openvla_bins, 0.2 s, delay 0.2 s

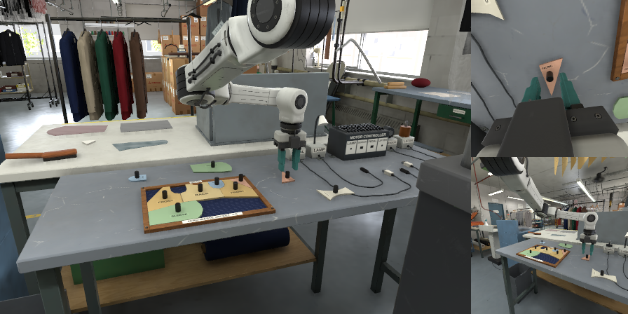R 179 32 1075, -1 94 33, -97 7 -22, 38. Base. Camera 1295, 1 -94 -33

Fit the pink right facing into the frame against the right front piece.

127 134 130 128 128 128 1 128 128 128
